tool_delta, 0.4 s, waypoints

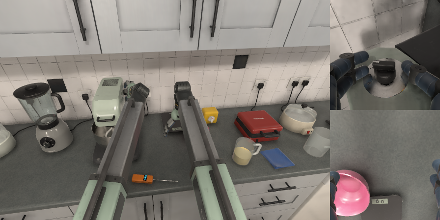R 74 581 649, 0 100 0, -99 0 -13, 126, tips 0 -75 146, 12 74 147, -12 74 147. L -214 459 844, -45 44 78, -8 85 -53, 46, tips 0 32 145, 12 -31 146, -12 -31 146. Camera 747, 0 57 82, 100 0 0

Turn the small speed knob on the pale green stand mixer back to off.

R500500500 L500500499500500500498t500498500i500502500m500502500
